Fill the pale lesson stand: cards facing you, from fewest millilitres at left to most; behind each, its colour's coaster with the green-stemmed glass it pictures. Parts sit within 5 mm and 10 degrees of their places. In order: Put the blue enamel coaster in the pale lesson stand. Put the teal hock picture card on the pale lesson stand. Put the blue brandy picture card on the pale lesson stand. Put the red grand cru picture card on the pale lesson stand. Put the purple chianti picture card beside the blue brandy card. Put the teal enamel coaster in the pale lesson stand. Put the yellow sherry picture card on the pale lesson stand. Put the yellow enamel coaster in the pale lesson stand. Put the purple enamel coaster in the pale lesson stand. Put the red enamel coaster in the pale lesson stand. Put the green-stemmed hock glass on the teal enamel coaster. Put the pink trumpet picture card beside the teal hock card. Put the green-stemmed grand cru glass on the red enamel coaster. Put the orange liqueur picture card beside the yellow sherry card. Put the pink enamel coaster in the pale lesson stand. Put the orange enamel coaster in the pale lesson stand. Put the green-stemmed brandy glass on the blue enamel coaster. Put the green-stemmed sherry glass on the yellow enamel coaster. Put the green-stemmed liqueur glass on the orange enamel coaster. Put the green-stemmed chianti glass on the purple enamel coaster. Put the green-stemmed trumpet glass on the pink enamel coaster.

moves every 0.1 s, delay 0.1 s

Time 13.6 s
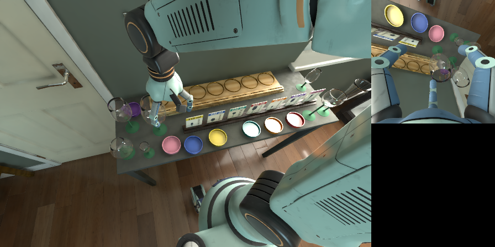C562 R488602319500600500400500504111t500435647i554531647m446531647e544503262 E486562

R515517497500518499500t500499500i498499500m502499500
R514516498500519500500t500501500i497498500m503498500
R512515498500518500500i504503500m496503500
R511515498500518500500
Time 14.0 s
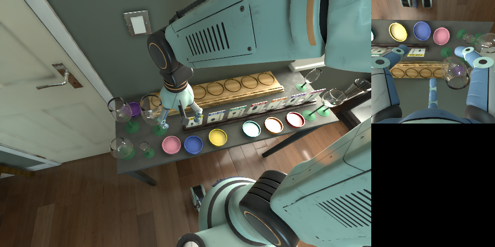C562 R495609317500600500405500532102t500438647i549528647m451528647e545503261 E486562

R510515498500518500500
R509515498500518500500
R509515498500518500500
R508516499500518500500
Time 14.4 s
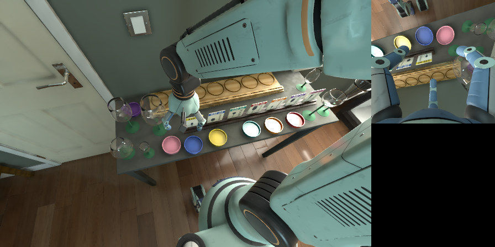C562 R499616316500600500417500556105t500439647i552530647m448530647e545503262 E486562

R507516499500518500500
R507515499500517500500
R507516499500517500500
R506517499500518500500
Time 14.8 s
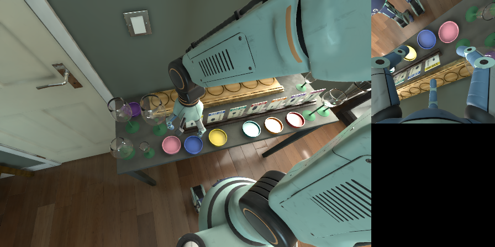C562 R503623315500600500436500577105t500439647i552530647m448530647e543503264 E486562

R506517498500518500500
R506517499500518500500
R506519499500518500500
R505521499500518500500
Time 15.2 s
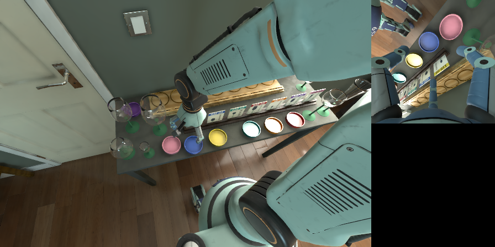C562 R506631315500600500463500593105t500439647i552530647m448530647e540504269 E486562

R505523499500518500500
R505525499500518500500
R505529499500518500500
R505534499500517500500
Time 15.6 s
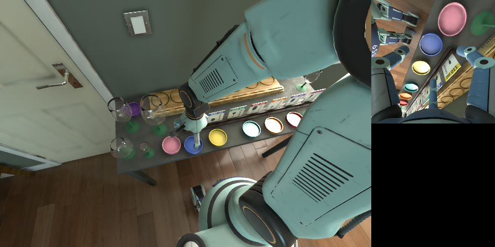C562 R508640314500600500486500599105t500439647i552530647m448530647e537506275 E486562

R504537500501516500500
R503539499501515500500
R502533499500509500500
R501525500
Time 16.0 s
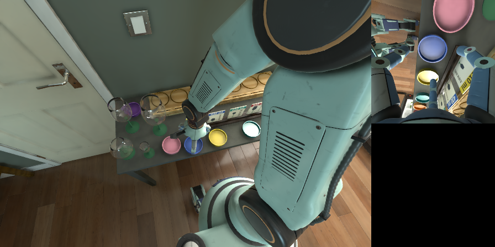C562 R509657314500600500511500599105t500439647i552530647m448530647e529513288 E486562

R500518500
R500512500
R500508500
R500506500
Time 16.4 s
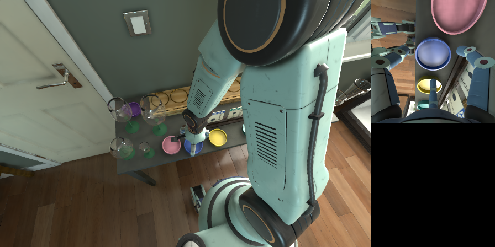C562 R510665314500600500513500599105t500439647i552530647m448530647e524519296 E486562

hold
hold
hold
R501505501
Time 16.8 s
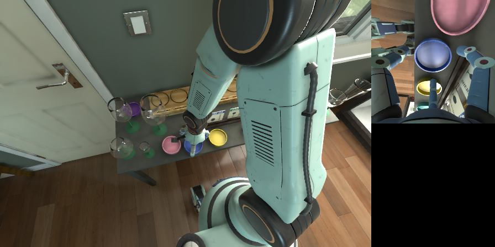C562 R510667314500600500513500599105t500439647i552530647m448530647e523520297 E486562

R502511502
R501513502
R501512501
R501509500
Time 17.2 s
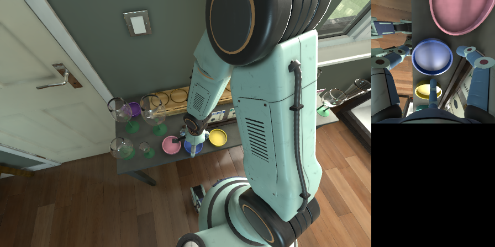C562 R510671315500600500513500599105t500439647i552530647m448530647e522523301 E486562

R500506499
R500504499
hold
hold
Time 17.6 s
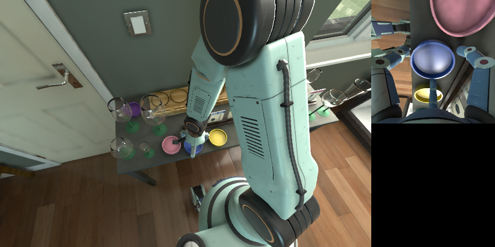C562 R510674315500600500513500599105t500439647i552530647m448530647e520525303 E486562

hold
Rt500514500i491494500m509494500
hold
Ri491494500m509494500
Rt500494500i500500499m500500499
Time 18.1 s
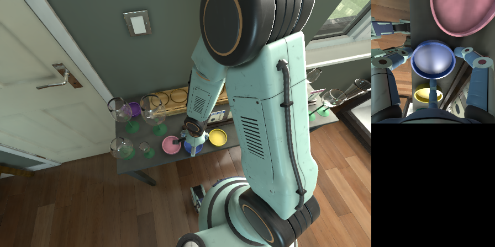C562 R510674315500600500513500599088t500450647i546527647m454526647e520525303 E486562

Rt500500499i491495499m509495499
Rt500510498i482490497m518490497
Rt500516498i477487496m523487496
hold
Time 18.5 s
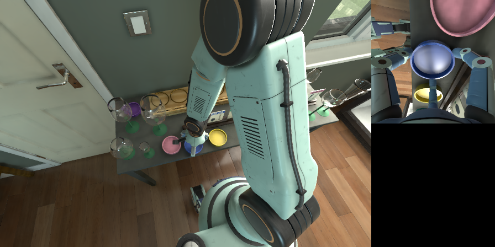C562 R510674315500600500513500599086t500448646i543525646m456525646e520526303 E486562

R500496500
R500490500
R501480501
R502470502500499500500
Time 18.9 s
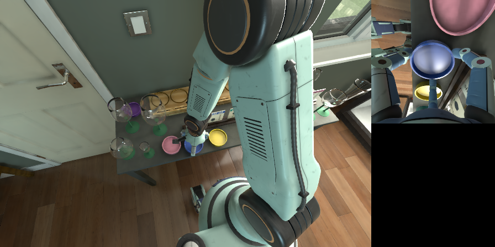C562 R510671315500600500513500599085t500448646i543524646m457524646e521524302 E486562

R503460506
R507453511500498500500
R512454519500497500500
R517458526500497499500
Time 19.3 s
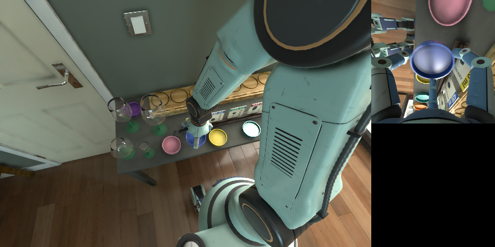C562 R513652318499600500511500599085t500448646i543524646m457524646e531513288 E486562

R521466534500497499500
R525474540500497500500
R528483544500496500500
R529491544500495499500
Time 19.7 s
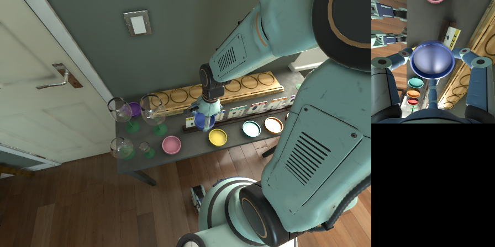C562 R523639333499600500506500600085t500448646i543524646m457524646e539508281 E486562

R529497546500495499500
R529502545500495499500
R529506546501494499500
R529509546501494499500
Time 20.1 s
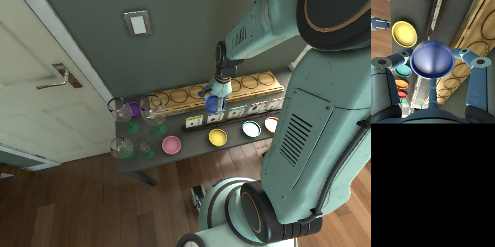C562 R536638353499600499498501600085t500448646i543524646m457524646e542512291 E486562

R529511545501494499500
R529512545501494499500
R528513544501495500500
R528514544501496500500
